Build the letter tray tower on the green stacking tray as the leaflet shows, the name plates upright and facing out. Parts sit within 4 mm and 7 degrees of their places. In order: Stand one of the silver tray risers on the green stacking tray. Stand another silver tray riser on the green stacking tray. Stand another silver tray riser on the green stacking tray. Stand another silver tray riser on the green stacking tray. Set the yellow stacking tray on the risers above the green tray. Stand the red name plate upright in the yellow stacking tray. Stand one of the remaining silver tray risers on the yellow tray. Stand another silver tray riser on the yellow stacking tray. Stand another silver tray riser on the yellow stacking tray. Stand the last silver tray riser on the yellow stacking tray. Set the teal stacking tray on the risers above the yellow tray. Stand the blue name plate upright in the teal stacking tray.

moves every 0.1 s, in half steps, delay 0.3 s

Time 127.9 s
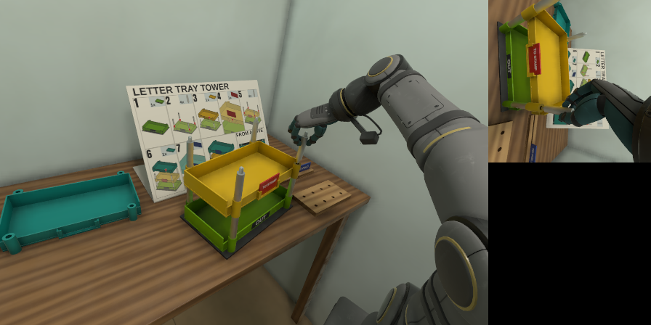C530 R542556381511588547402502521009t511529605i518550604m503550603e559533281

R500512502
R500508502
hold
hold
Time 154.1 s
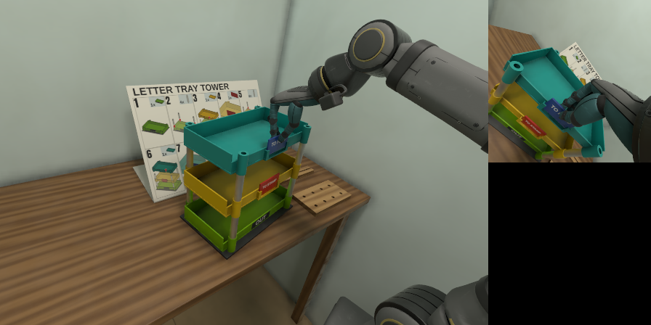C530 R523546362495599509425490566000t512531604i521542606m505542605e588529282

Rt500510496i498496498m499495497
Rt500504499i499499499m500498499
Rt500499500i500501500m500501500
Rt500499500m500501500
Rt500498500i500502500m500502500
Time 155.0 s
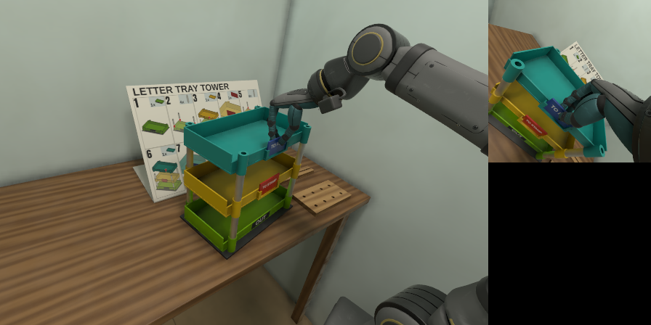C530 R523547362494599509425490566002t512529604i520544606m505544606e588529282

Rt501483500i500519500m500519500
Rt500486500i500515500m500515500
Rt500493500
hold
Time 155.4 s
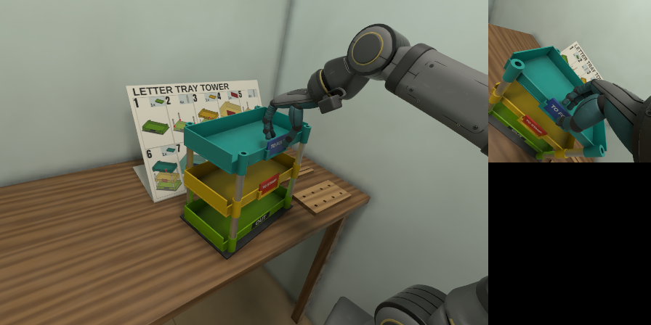C530 R523547362494599509425490566023t512520605i520556606m505556605e588529282

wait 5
R500494502
R500474500
R502450500
R509420493
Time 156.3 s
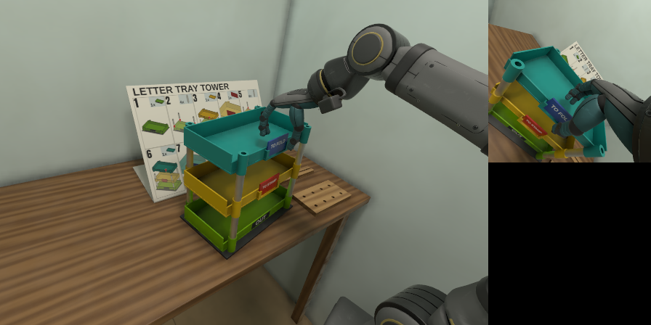C530 R523547362494599509425490566050t513508605i520571606m505571605e588529282

R516402488
R520410483
R518432485
R511462492
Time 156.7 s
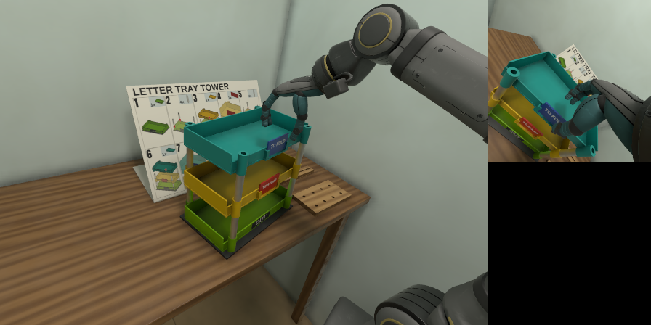C530 R523539362494599509425490566050t513508605i520571606m505571605e587528284

hold
hold
hold
hold
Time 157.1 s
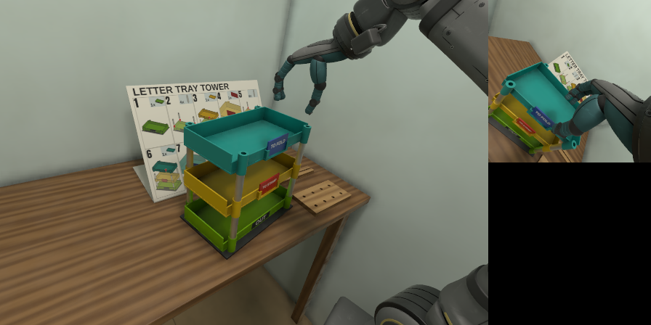C530 R526526359494599509425490566050t513508605i520571606m505571605e586528287

hold
hold
hold
hold
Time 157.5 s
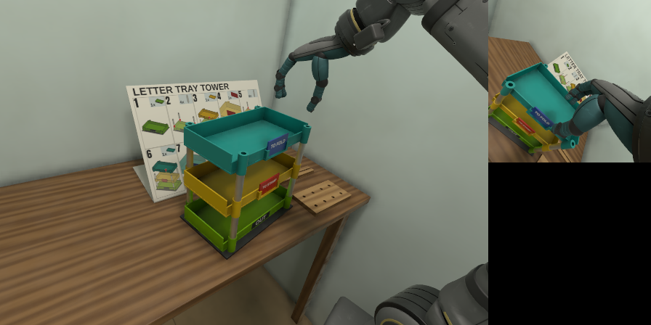C530 R526526359494599509425490566050t513508605i520571606m505571605e586528287

hold
hold
hold
hold
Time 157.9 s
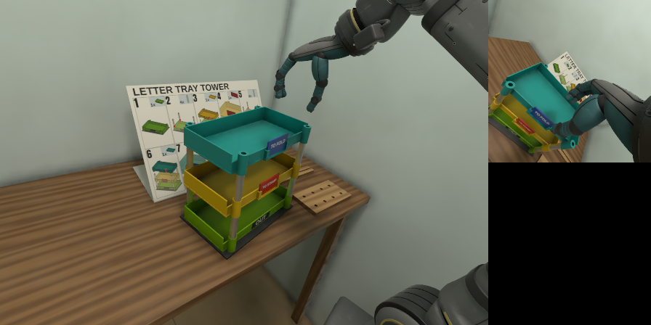C530 R526526359494599509425490566050t513508605i520571606m505571605e586528287

done
